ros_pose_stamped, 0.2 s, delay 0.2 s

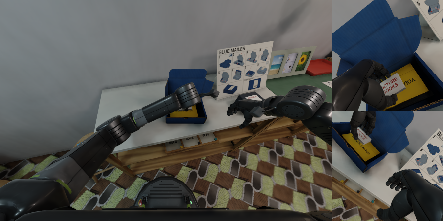R 382 -320 939, -7 -2 -100, 96 26 -7, 60, tips 15 9 125, 21 84 125, 4 84 125, -13 85 121, -28 87 109. L 492 -103 915, 9 -10 -99, -99 -7 -8, 40, tips 16 -18 124, 21 -73 125, 4 -73 125, -12 -73 122, -27 -69 109. Base. Head 0 48. Camera 97 -3 1358, 63 0 -78, 0 -100 0
right_pose: {position: {x: 0.3817, y: -0.3199, z: 0.9393}, orientation: {x: -0.607, y: -0.794, z: 0.028, w: 0.021}}
right_gripper: {position: 0.0602}
right_thumb: {thumb_x: 0.0149, thumb_y: 0.0092, thumb_z: 0.1247}
right_index: {index_x: 0.0209, index_y: 0.0845, index_z: 0.1254}
right_middle: {middle_x: 0.0038, middle_y: 0.0844, middle_z: 0.1253}
right_ring: {ring_x: -0.0127, ring_y: 0.0851, ring_z: 0.1212}
right_little: {little_x: -0.0277, little_y: 0.0872, little_z: 0.1094}
left_pose: {position: {x: 0.4916, y: -0.1030, z: 0.9153}, orientation: {x: 0.728, y: -0.682, z: 0.067, w: 0.008}}
left_gripper: {position: 0.0399}
left_thumb: {thumb_x: 0.0157, thumb_y: -0.0180, thumb_z: 0.1243}
left_index: {index_x: 0.0212, index_y: -0.0727, index_z: 0.1254}
left_middle: {middle_x: 0.0038, middle_y: -0.0732, middle_z: 0.1250}
left_ring: {ring_x: -0.0124, ring_y: -0.0725, ring_z: 0.1218}
left_little: {little_x: -0.0275, little_y: -0.0690, little_z: 0.1094}
base: {forward: 0.0000, left: 0.0000, turn_left: 0.000}
head: {pan: -0.002, tilt: 0.836}

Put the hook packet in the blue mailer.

right_pose: {position: {x: 0.3817, y: -0.3206, z: 0.9391}, orientation: {x: -0.607, y: -0.794, z: 0.027, w: 0.020}}
right_gripper: {position: 0.0600}
right_thumb: {thumb_x: 0.0150, thumb_y: 0.0097, thumb_z: 0.1247}
right_index: {index_x: 0.0209, index_y: 0.0847, index_z: 0.1253}
right_middle: {middle_x: 0.0038, middle_y: 0.0845, middle_z: 0.1253}
right_ring: {ring_x: -0.0127, ring_y: 0.0853, ring_z: 0.1213}
right_little: {little_x: -0.0276, little_y: 0.0872, little_z: 0.1094}
left_pose: {position: {x: 0.5020, y: -0.1073, z: 0.9027}, orientation: {x: 0.705, y: -0.706, z: 0.060, w: 0.014}}
left_gripper: {position: 0.0249}
left_thumb: {thumb_x: 0.0164, thumb_y: -0.0318, thumb_z: 0.1217}
left_index: {index_x: 0.0209, index_y: -0.0645, index_z: 0.1240}
left_middle: {middle_x: 0.0039, middle_y: -0.0709, middle_z: 0.1244}
left_ring: {ring_x: -0.0122, ring_y: -0.0704, ring_z: 0.1210}
left_little: {little_x: -0.0275, little_y: -0.0696, little_z: 0.1094}
head: {pan: -0.001, tilt: 0.837}
